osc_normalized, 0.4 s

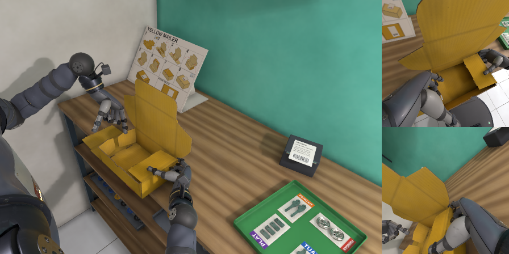R 473 63 887, -10 99 -12, 99 9 -12, 66, tips 21 -10 123, 15 98 126, 6 44 75, -10 41 67, -22 39 59. L 383 241 953, -41 -52 -75, -87 -4 50, 72, tips 15 12 123, 15 -106 123, 6 -44 74, -10 -40 66, -21 -39 60. Base. Camera 133 -424 1501, 53 59 -61, 77 -64 6

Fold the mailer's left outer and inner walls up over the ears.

[0.000, 0.000, 0.000, 0.000, 0.000, 0.000, -0.07, 0.022, -0.006, 0.005, 0.000, 0.000, 0.000, 0.000, 0.000, 0.000, 0.000, 0.000, 0.000, 0.000, 0.000, 0.000, 0.000, 0.000, 0.000, 0.000, 0.000, 0.000, -0.50, 0.000, 0.000, 0.000, 0.000, 0.000, 0.000, 0.000, 0.000, 0.000, 0.000, 0.000, 0.000, 0.000, 0.000, 0.000, 0.000, 0.000, 0.000]
